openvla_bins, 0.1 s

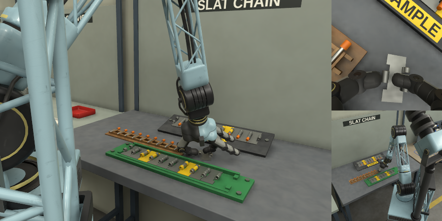R 126 152 910, 15 70 69, 99 -16 -4, 15, tips 0 -20 158, 30 122 160, 0 18 160, -30 122 159. Camera 394, 2 -96 -26

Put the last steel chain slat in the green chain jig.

128 128 128 128 128 128 21 128 130 128 128 128 128 128 125 128 128 128 129
